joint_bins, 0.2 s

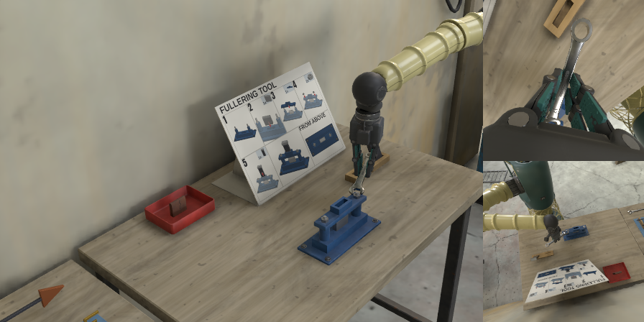R joints 123 36 67 110 -66 -79 -31, 671 -83 107, 1 0 -100, -99 -12 -1, 17. Torso joints 455. Base. Camera 223 1330 988, 44 -74 -50, -87 -48 -5

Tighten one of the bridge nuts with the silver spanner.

128 127 128 129 128 129 130 16 128 128 128 128
